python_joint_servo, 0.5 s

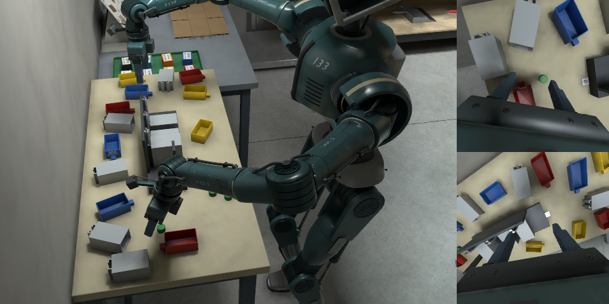R joints 104 43 -104 71 -79 89 41, 562 -308 1103, 1 0 -100, -24 -97 0, 78. L joints 94 40 -113 88 85 -51 -155, 571 195 964, 30 -14 -94, -44 -90 -1, 68. Torso joints 479. Base. Camera 523 967 1875, -14 -73 -67, -98 18 0
right.servo_j([1.818, 0.748, -1.809, 1.238, -1.381, 1.561, 0.711])
right.gripper.move(0.078)
left.servo_j([1.643, 0.699, -1.979, 1.532, 1.487, -0.898, -2.707])
left.gripper.move(0.068)
torso.move(0.479)
base.move(0.000, 0.000, 0.000)

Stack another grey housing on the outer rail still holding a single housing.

right.servo_j([1.824, 0.757, -1.808, 1.256, -1.382, 1.561, 0.720])
left.servo_j([1.648, 0.707, -1.980, 1.547, 1.480, -0.899, -2.697])
base.move(0.068, -0.002, -0.002)
